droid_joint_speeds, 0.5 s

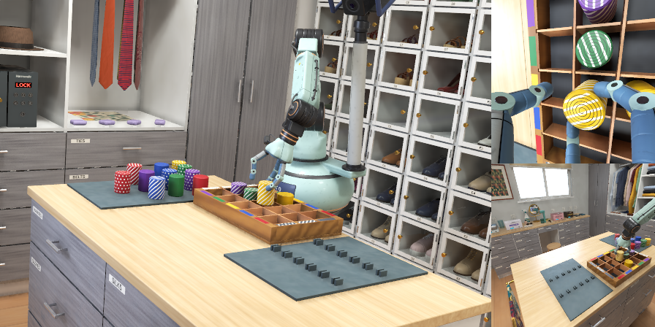R joints -47 31 99 -39 48 -74, 428 322 126, 34 -21 -92, -78 48 -40, 59, tips 0 -37 147, 33 19 146, -33 18 146. Torso joints 299. Base. Camera 1680 1922 601, -58 -79 -20, -81 57 10

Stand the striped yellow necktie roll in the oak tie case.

[0.01, 0.14, 0.04, -0.13, -0.13, 0.17, 0.58, 0.000, -0.018, 0.000, 0.012, 0.007, 0.001, -0.015, 0.010, 0.001, 0.000, 0.000, 0.000, 0.000]
